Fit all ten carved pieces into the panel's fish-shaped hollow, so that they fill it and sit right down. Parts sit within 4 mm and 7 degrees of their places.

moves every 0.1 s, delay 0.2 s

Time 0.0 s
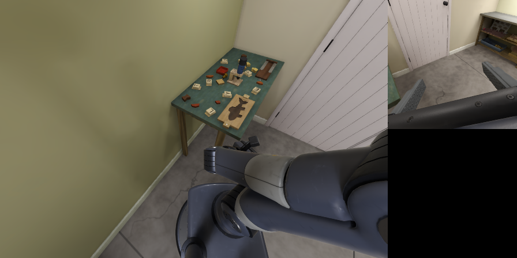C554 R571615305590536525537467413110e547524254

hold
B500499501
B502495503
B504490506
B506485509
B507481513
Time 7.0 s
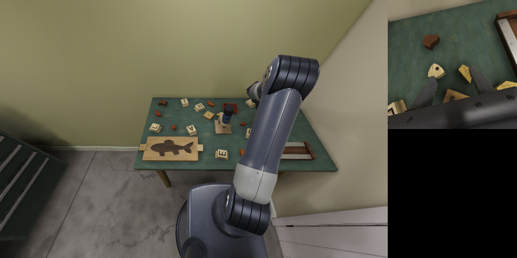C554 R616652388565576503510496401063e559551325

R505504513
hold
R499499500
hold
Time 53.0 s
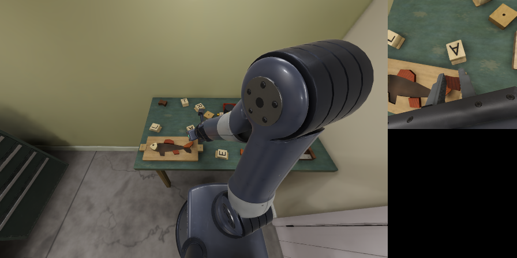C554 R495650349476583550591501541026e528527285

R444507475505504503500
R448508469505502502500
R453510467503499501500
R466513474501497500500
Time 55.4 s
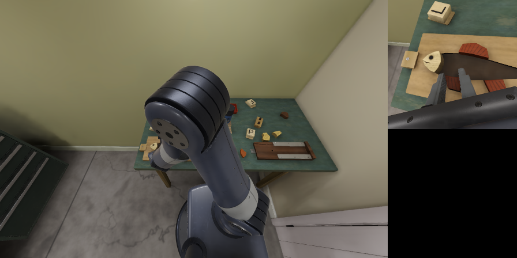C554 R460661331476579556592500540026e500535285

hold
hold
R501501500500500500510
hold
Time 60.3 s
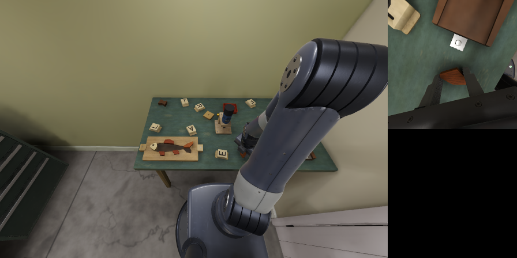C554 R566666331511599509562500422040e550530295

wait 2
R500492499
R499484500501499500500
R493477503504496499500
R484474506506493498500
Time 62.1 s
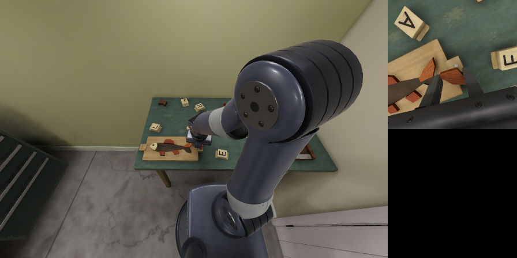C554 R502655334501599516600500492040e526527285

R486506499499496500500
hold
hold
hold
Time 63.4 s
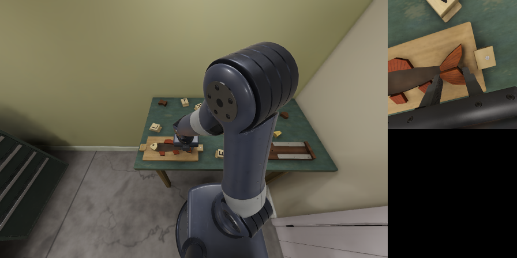C554 R493660334500599514600500500040e519530290

R501504500
R501504500
R501504499
R501504499
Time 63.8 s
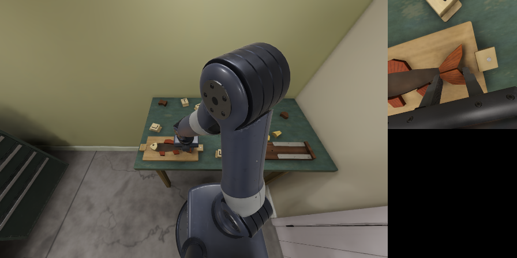C554 R493662334500599514600500500040e518531292

hold
R501500500
hold
hold
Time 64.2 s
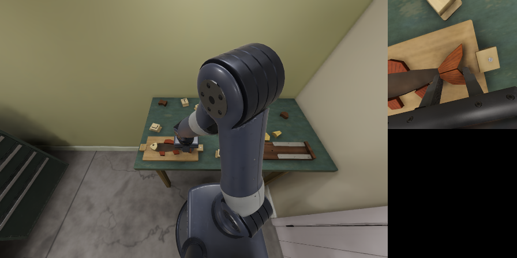C554 R493663334500599514600500500040e518531293

R501500500500500500526
hold
hold
hold
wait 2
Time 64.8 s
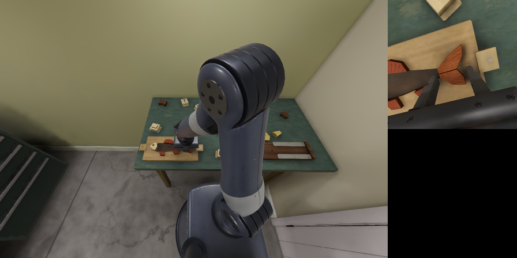C554 R493663334500599514600500500062e518531293

hold
hold
R501493500
R502486500
R509485503502502501500
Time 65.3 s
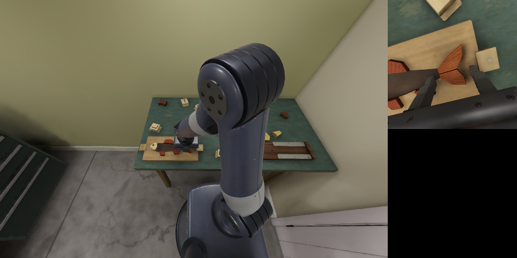C554 R493662334500599514600500500066e518531292

R519488508503505501500
R535492516506506500500
R549494521510505498500
R557495521512503496500
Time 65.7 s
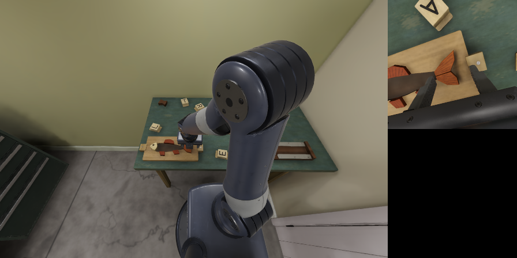C554 R502657338500598519600501494066e525528288

R560497518512502496500
R562497514512503496500
R563496511511503497500
R564496508510504498500
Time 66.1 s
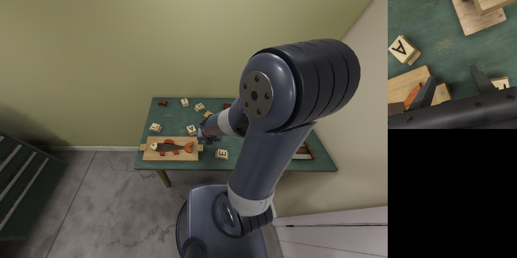C554 R527655346506593536599497490066e534526286

R565495506509505498500
R565495504508506499500
R565495504507506500500
R563495505507504500500
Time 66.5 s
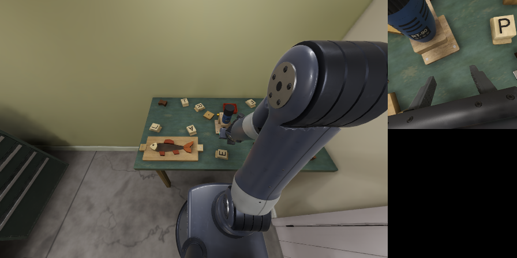C554 R554654349510588547598498482066e543526286

R562494506507503500500
R563495507506501500500
R563496509505499500500
R563497511505497500500
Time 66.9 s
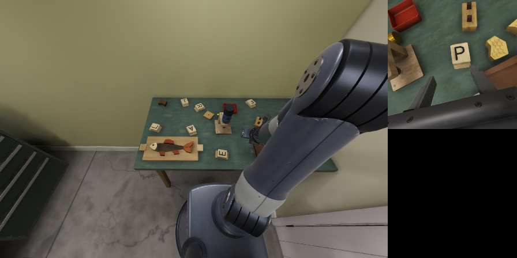C554 R581653352511583555598501478066e555528288

R561498513504494499500
R559501514503493498500
R556504515502493498500
R544507512501496498500
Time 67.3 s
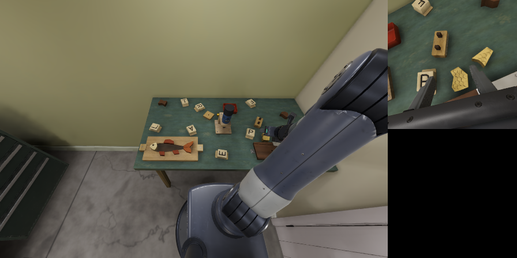C554 R607652358507579561599502486066e571534292

R529508508
R515505504
hold
hold
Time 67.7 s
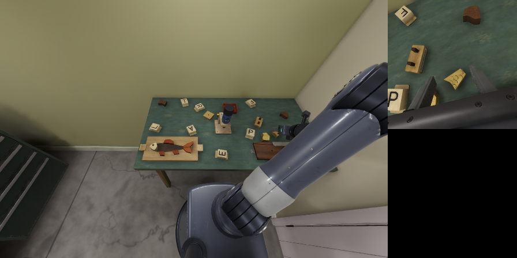C554 R621655362506578562600501490066e581540295

hold
hold
hold
hold
R498499500
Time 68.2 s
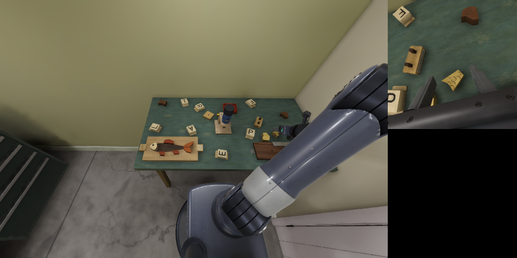C554 R621655362506578562599500490066e581540296

hold
hold
hold
R499504502500500500503
R498509504500501500500
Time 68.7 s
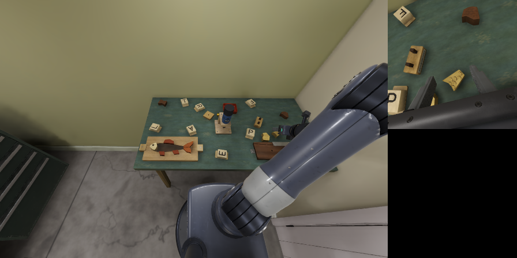C554 R621655362506578562599500490066e580540296

R498512504
R499514502
R499511501
R499507500
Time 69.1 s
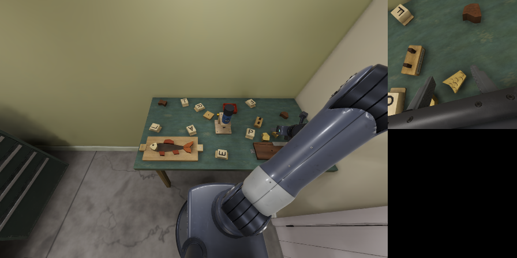C554 R620659363507578562599500489069e583543299

hold
R500501499
hold
hold
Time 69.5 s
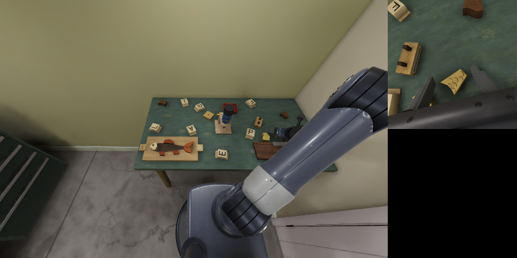C554 R620662364507578562599500489069e584544300

R500499500500500500468
hold
hold
hold
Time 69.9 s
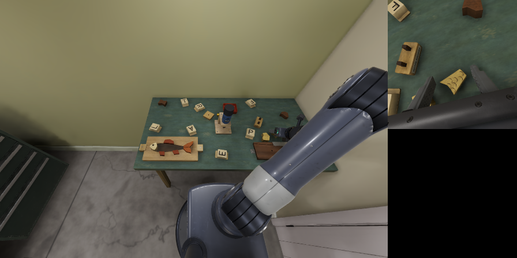C554 R620662364507578562599500489060e584544300

hold
hold
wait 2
R499492499
R498485499
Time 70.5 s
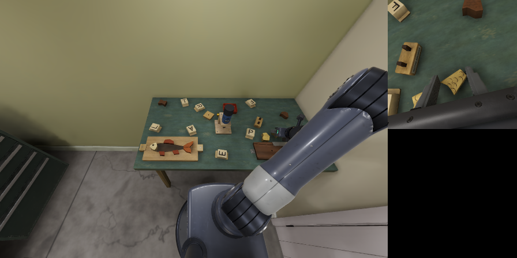C554 R620662364507578562599500489050e584544300

R492479496500501499500
R483477491500503499500
R467478483499511501500
R453482478498518503500
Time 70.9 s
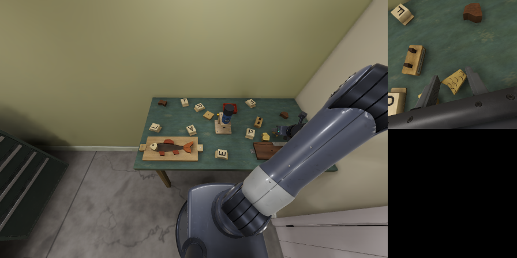C554 R618656362508578562599500488050e577538295

R444488477497521504500
R442494479497521504500
R439499483497519504500
R438503488496515503500
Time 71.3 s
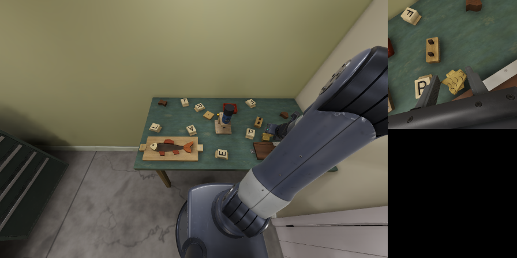C554 R597649353521581555592503462050e556528286

R437506492496510502500
R436507494496506501500
R436508497497503499500
R436507499497501498500
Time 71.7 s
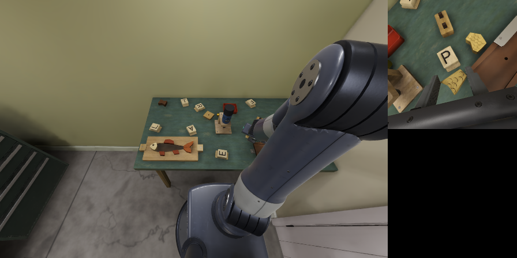C554 R571650348529584545582502443050e543525283

R435506499498499498500
R435504498500498498500
R435500498502498498500
R435496498503498499500
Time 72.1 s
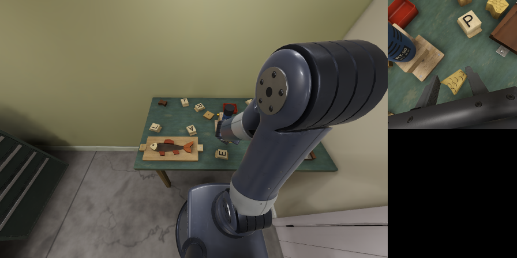C554 R543652346533584542581497442050e532527286

R436492497505498501500
R436490495506497502500
R436490493506497502500
R437492492505498503500
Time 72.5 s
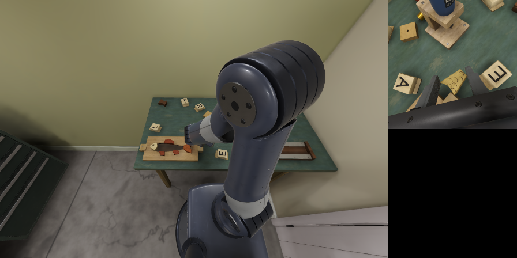C554 R515649344534581548582499443050e520528284

R445500493503497502500
R457509494500496500500
R470517497498496498500
R483519499498497497500
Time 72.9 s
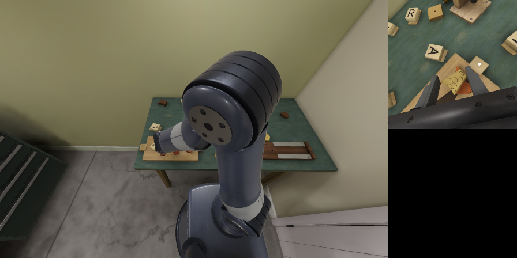C554 R491648340531578554584504447050e508531283

R493513499
hold
hold
hold
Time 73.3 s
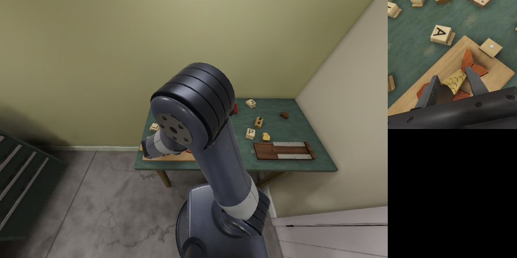C554 R484654339531578554586500449050e501535286

hold
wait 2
R502499501
hold
hold
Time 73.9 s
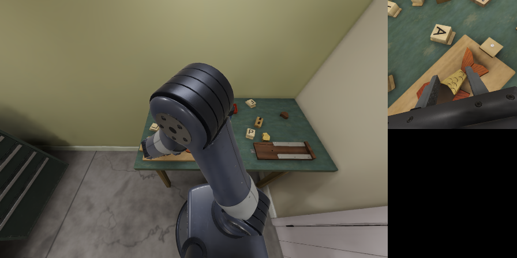C554 R484654339531578554586500449050e502535286

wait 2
R500501500
R498502500
R499503500
R501504500
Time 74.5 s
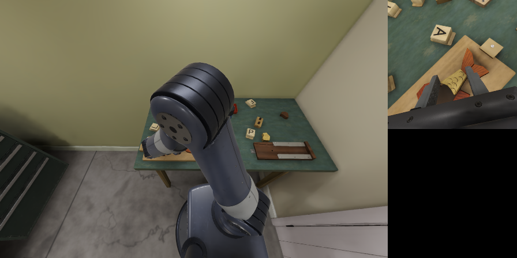C554 R484654339531578554586500449050e501535286

R501504500
R500504500
R500504499
R501504499
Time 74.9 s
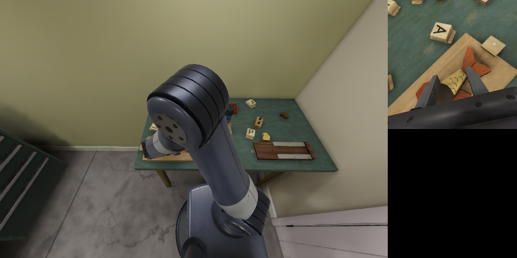C554 R483656339531578554586500449050e499536287

R501504499
R501505500
R502505500
R503504500
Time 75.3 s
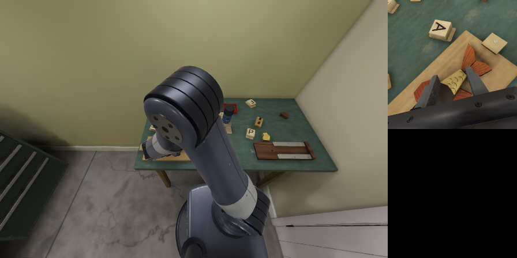C554 R483658339531578554586500449050e498538288

hold
hold
R501500500
hold
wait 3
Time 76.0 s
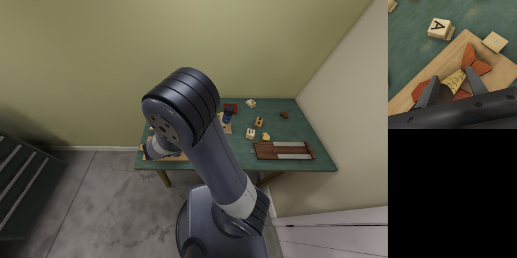C554 R483659339531578554586500449050e497538288

hold
hold
hold
R501500500500500500510
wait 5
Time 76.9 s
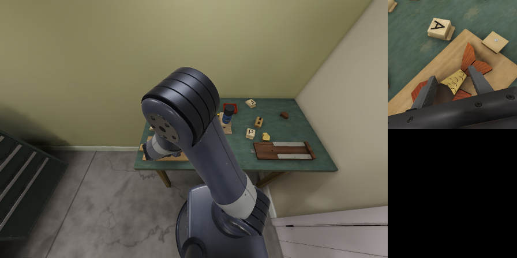C554 R483659339531578554586500449060e497538288

R501493499
R503485500500500501503
R508475503502502504500
R514466506504503507500
R523457511507503509500
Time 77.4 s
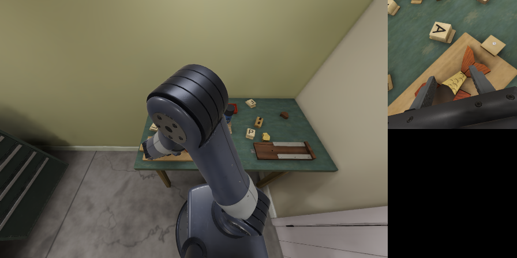C554 R485653340530579554586503448063e503534286

R532451515509503511500
R537450517510502511500
R539451517512501510500
R541455518513501508500
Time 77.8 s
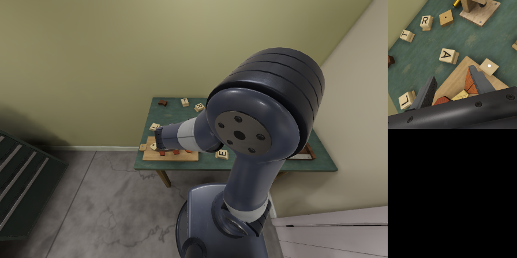C554 R497633346520576562582523447063e527525274

R545458518513502506500
R548461519513504504500
R551465519512505501500
R554472520510505498500
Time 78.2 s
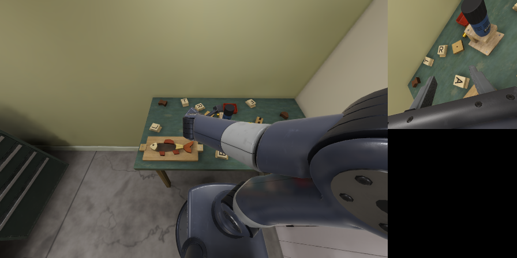C554 R516615354514564575577541451063e544523256

R557477520508506497500
R558483519506506495500
R560489519503506493500
R561496519500506492500
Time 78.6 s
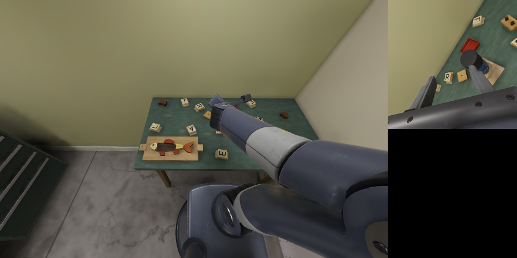C554 R540604363523554581575544450063e543524248

R562501520499505492500
R562507519497503492500
R561512518494502493500
R560517518493500494500
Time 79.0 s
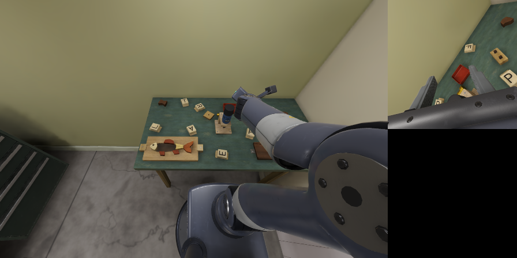C554 R567604371534551579576535445063e539523258

R559521518492498494500
R557526517491496495500
R555529517491495496500
R553532516491493496500
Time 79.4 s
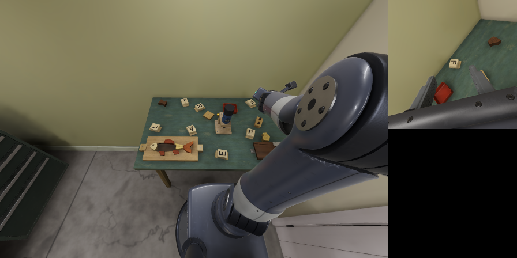C554 R592613378536557574580522444063e546524277

R552535516490490497500
R550537515490489497500
R549539515491488497500
R547540515492487498500
